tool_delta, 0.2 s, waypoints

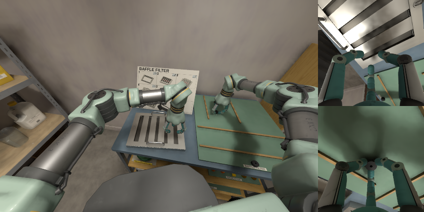R 407 544 524, 0 100 0, 1 0 -100, 22, tips 0 -19 146, 16 9 146, -16 9 146. L 78 482 332, 0 100 0, 7 0 100, 40, tips 0 28 146, 24 -14 146, -24 -14 147. Base. Camera 1431, 0 69 73, 100 0 0

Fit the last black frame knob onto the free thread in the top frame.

R499500487500500500486t500509496i488493493m512493494 L500500500t500500500i500500500m500500500 B500500500
